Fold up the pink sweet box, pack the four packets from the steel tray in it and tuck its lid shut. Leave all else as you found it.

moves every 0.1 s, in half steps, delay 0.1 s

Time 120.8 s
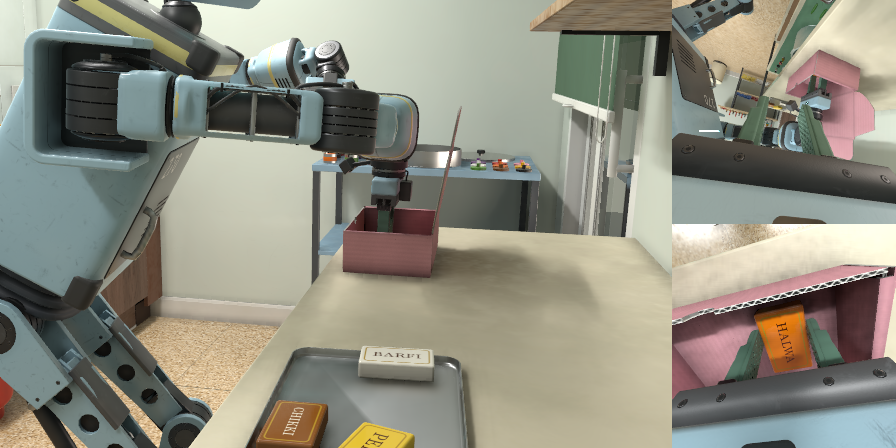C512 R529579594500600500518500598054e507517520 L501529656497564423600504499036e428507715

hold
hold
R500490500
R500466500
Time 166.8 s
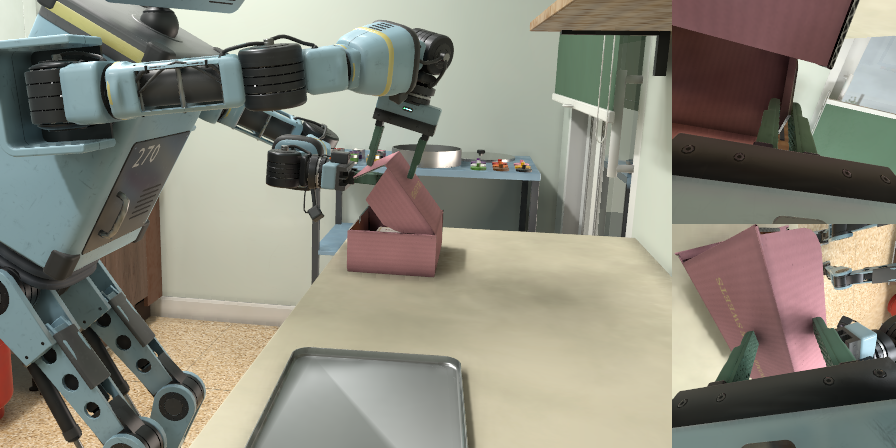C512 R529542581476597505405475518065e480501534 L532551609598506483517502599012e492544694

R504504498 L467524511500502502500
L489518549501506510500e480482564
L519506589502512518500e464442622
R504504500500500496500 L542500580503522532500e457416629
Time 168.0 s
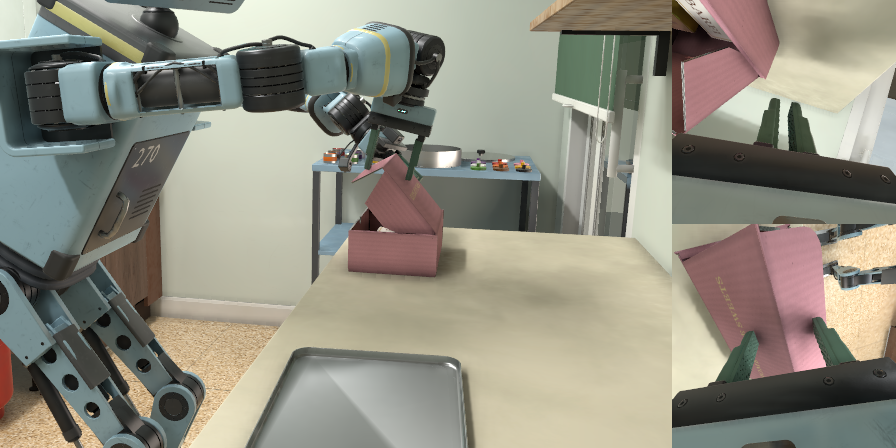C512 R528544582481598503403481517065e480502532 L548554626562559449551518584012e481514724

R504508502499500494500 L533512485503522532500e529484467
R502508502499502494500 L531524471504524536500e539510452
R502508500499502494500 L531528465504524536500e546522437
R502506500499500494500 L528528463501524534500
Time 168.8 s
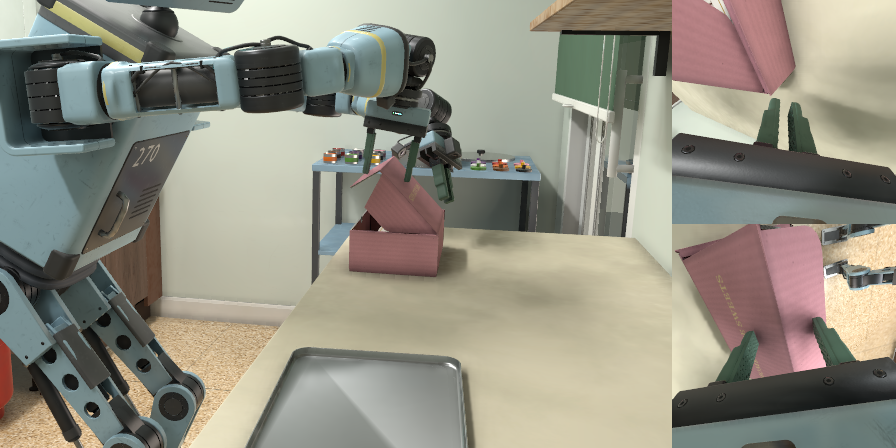C512 R528545583487599502402487517065e479502529 L562562614507580440562544565012e497515700

R502508502499500492500 L512530444502516522500
R502508500499500494500 L501526432501510514500
R500508500499500492500 L488526421
R500510502499502490500 L482518438e503504470
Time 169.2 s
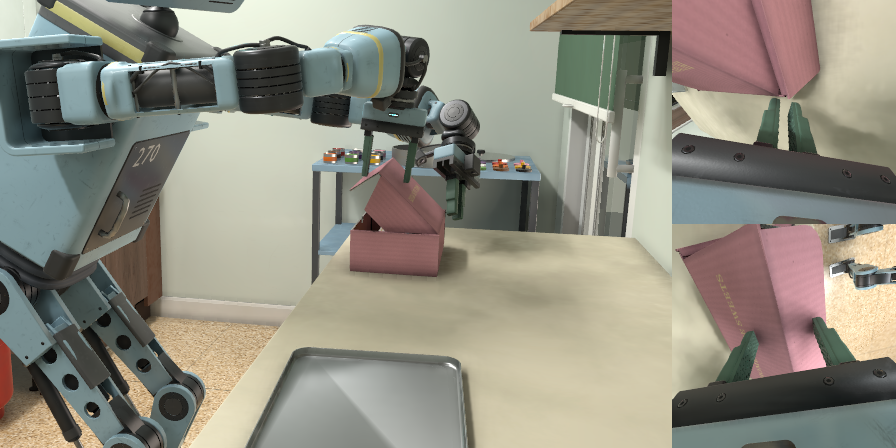C512 R528546583491600501402491517065e479502527 L563568600489580441561552559012e503519676

R500510502499502492500 L480508466e500496500
R502508502499500492500 L483502488500498500500
R504506502499500492500 L477502490
R504512500499502490500 L481502492
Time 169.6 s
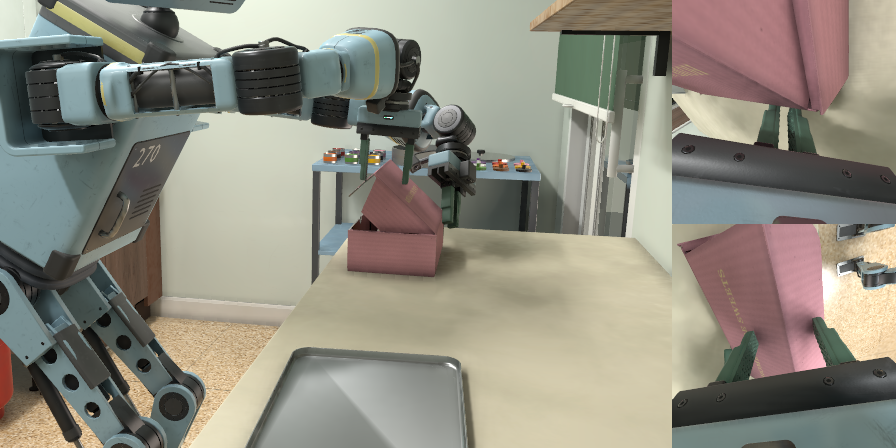C512 R527548584496600500401496516066e479502525 L559570593491580441561552560011e504520673

R506520497499502486500
R506526497498500484500e496502482 L494502497
R506530497498500480500
R506530497498502478500
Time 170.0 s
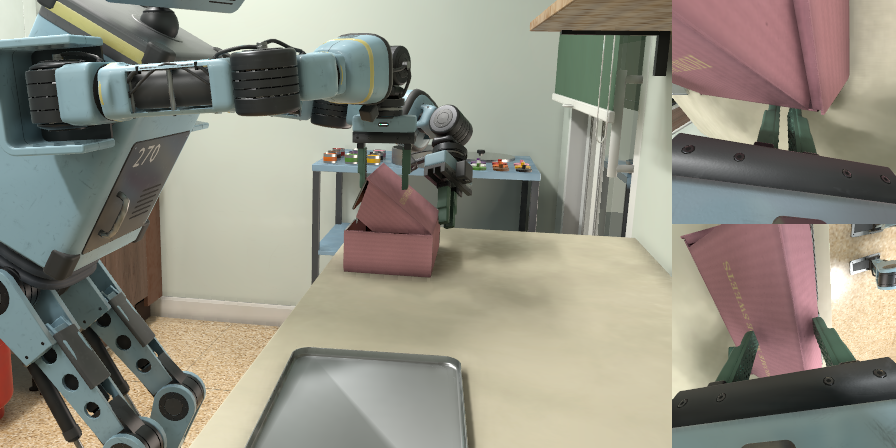C512 R527551584505600498401505516066e478503523 L558570592491580441561552560011e503520674

R504530498498502478500
R502530496496500480500
R498530496496500482500
R494526499499502488497
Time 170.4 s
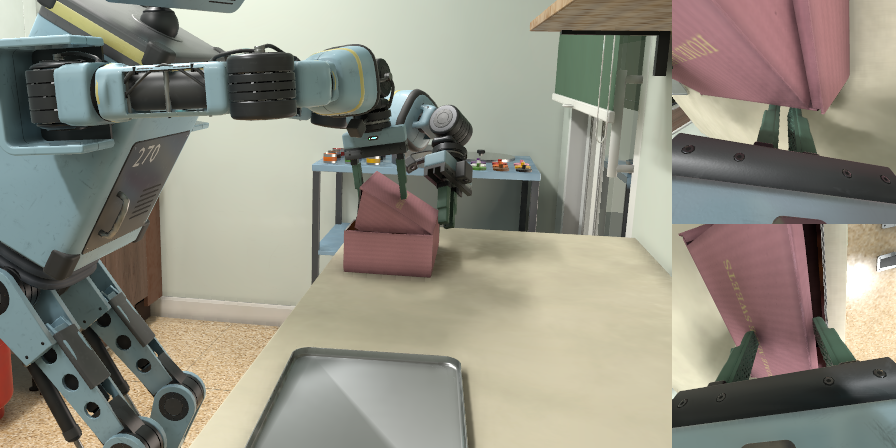C512 R527557584519598496403520516066e477505519 L557570592490580441561552560011e503520674

R490524499500502496508
R492518499500500502500
hold
hold
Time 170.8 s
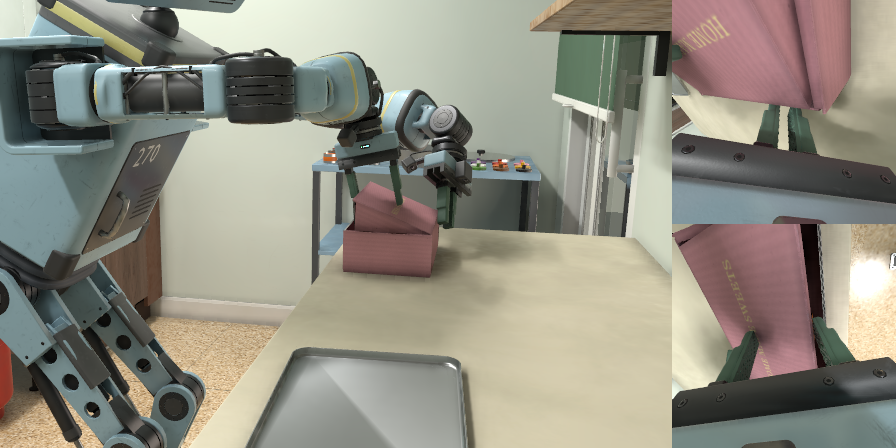C512 R526560584524597496404525516065e477506517 L557570592490580441561552560012e503520674

hold
hold
R478508502504500520535
R462510504505500534500
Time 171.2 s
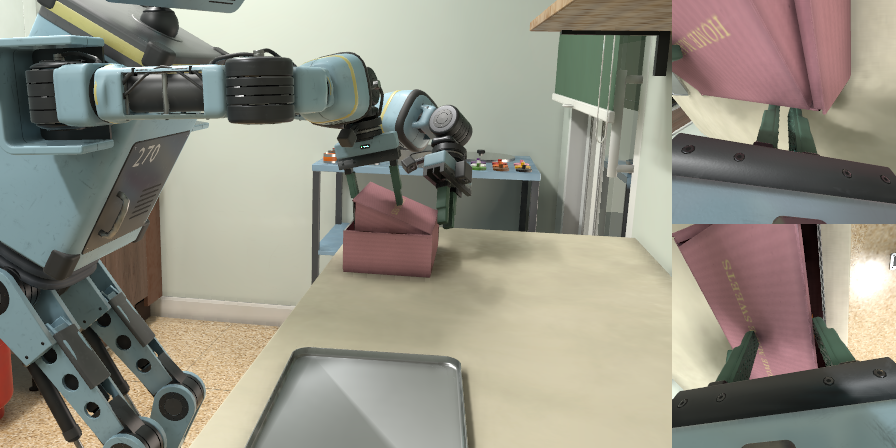C512 R525560584523597496404523516065e477506517 L557570592490580441561552560012e503520674

R470512503505500532500
R484512502505500526500
R496514500504500520500
R498516500504500516500
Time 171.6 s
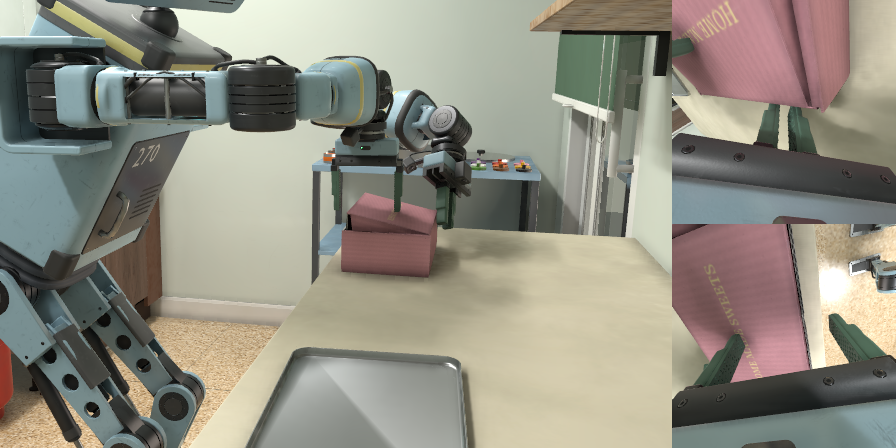C512 R520561585502600499401502517100e478509519 L557570592490580441561552560012e503520674

R498520498503500512500
R500522498501500508500e500508504
R500520498e500504502
R500514498 L500502500
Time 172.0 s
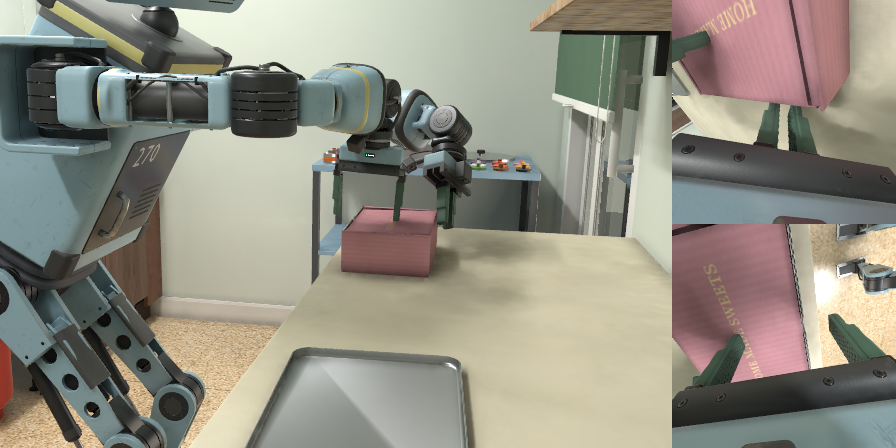C512 R520564585496600500401496516100e478511521 L557570592490580441561552560012e503520674

hold
hold
R500494498 L507490509500500500540
R500474496 L512476519500500500540
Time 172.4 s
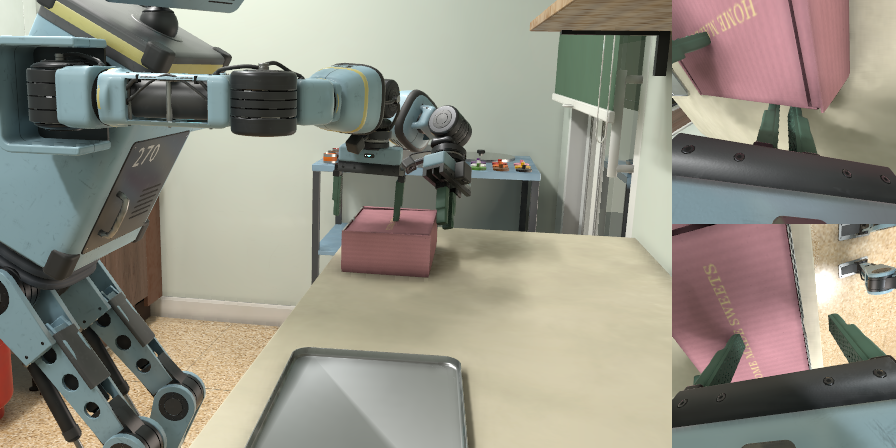C512 R520565585497600500401497516100e478510521 L557570592490580441561552560012e503520674

R492452485 L515464529500500500540
R482440466 L512458535500500500540
R467446435e475470434 L505454550
R455454410e460478408 L499452566
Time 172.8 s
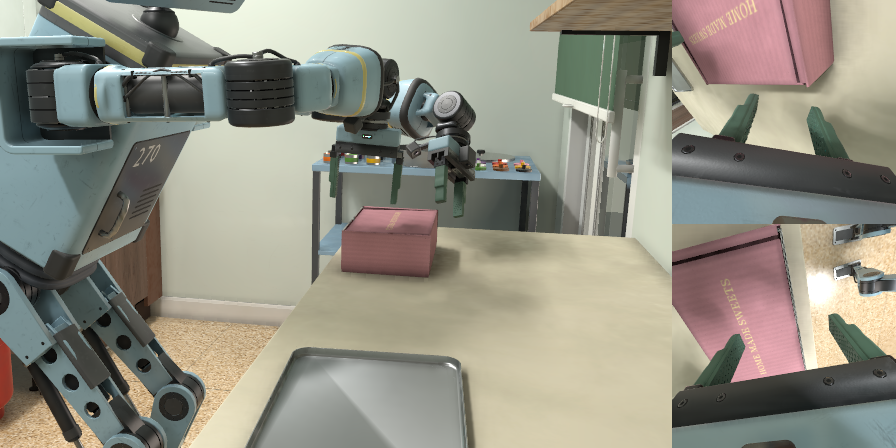C512 R517554580496600500401496517100e477507517 L560562599490580441561552560066e503517677

R447460399e450482401 L494452577
R445460397e442486403 L490450581
R447458397e434484408 L488448582
R448462401500500502500e433484420 L488452580
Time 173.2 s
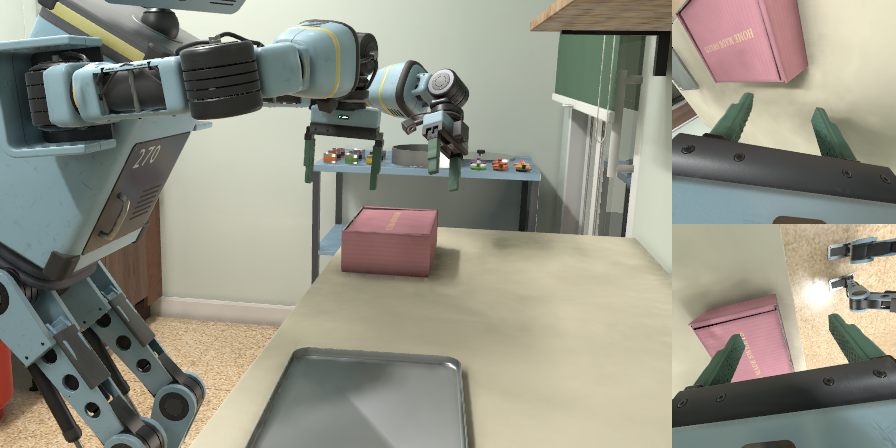C512 R506545558495600501402495517100e466502496 L558551617491580441561552560070e501512691

R455466416 L491460569
R467476435 L493470553
R482488464 L497486528
L501494508
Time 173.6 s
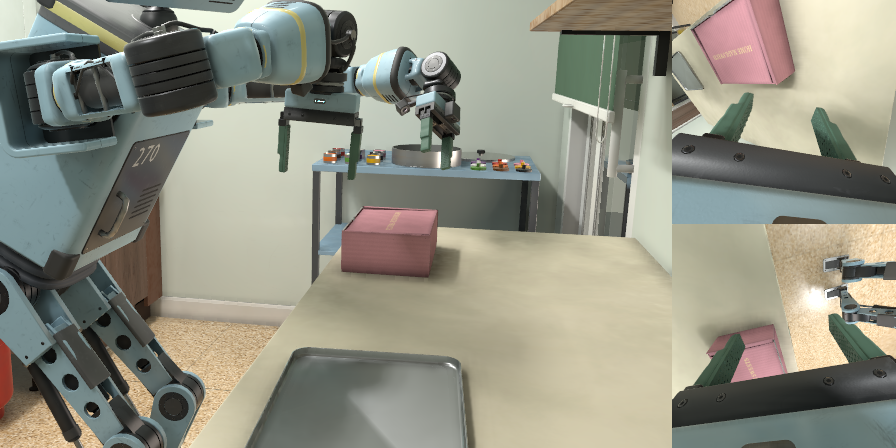C512 R497539541495600501402495517100e453500482 L556543630490580441561552560070e496508702

hold
R500500500
hold
hold
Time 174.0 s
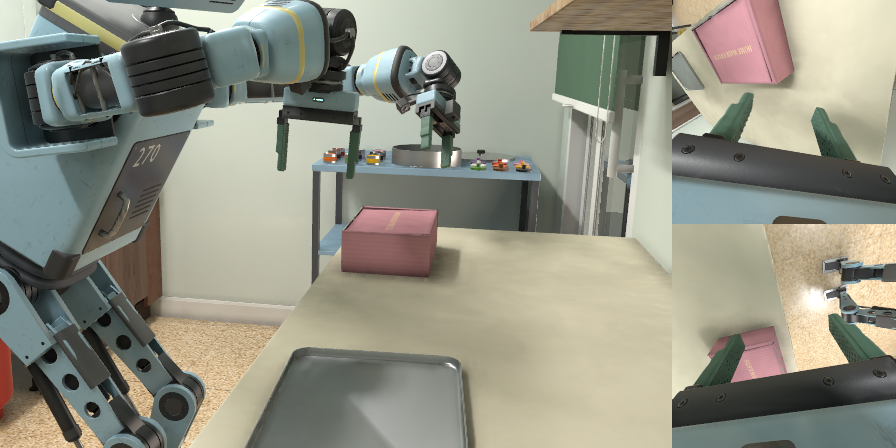C512 R497538541494600501402494517100e452500481 L557542630490580441561552560070e496508703

hold
L500502500
hold
hold
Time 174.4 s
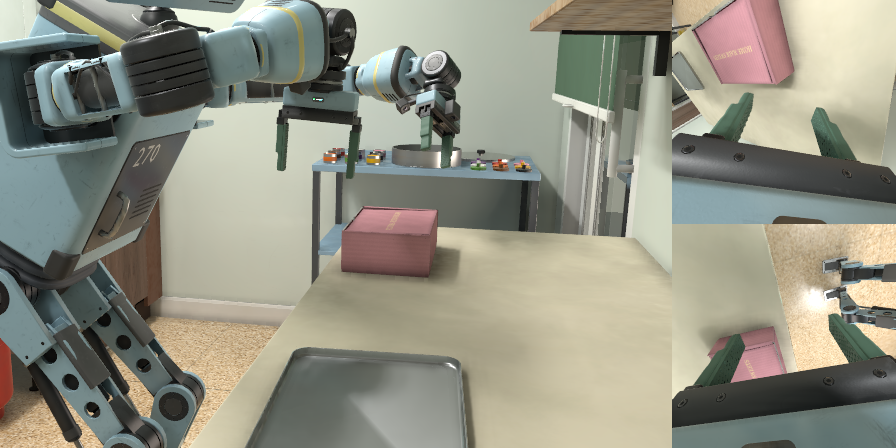C512 R497538541494600501402494517100e452500481 L557542630490580441561552560070e496508703

hold
hold
hold
hold
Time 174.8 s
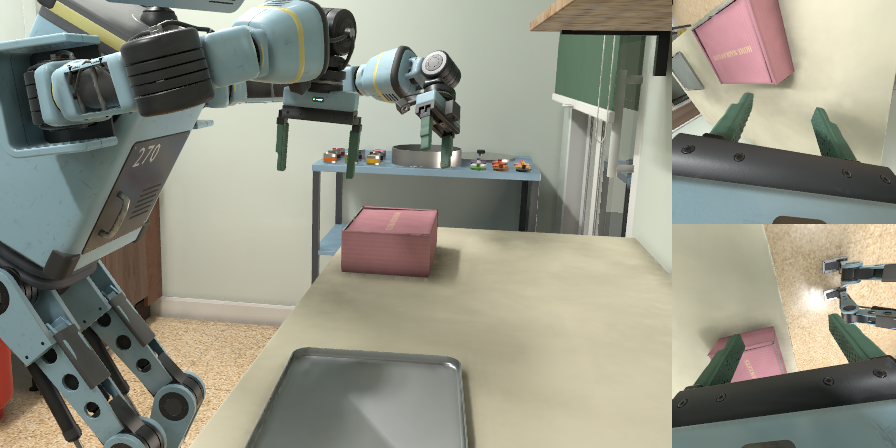C512 R497538541494600501402494517100e452500481 L557543630490580441561552560070e496508703

hold
hold
hold
hold
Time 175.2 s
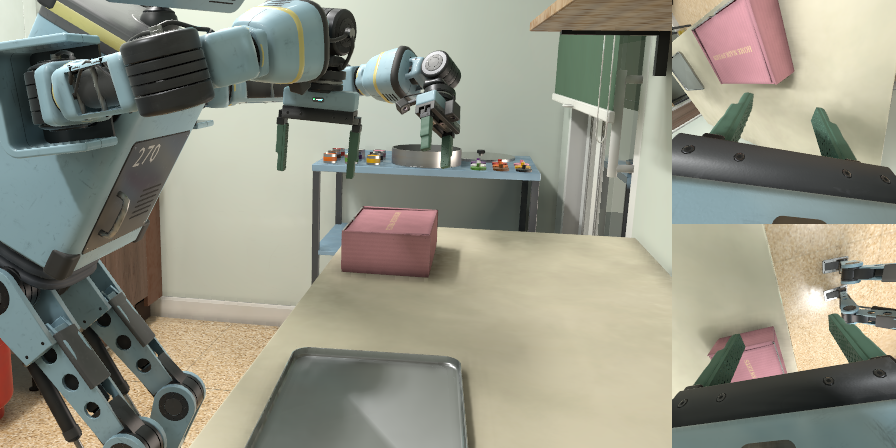C512 R497538541494600501402494517100e452500481 L557543630490580441561552560070e496508703

done
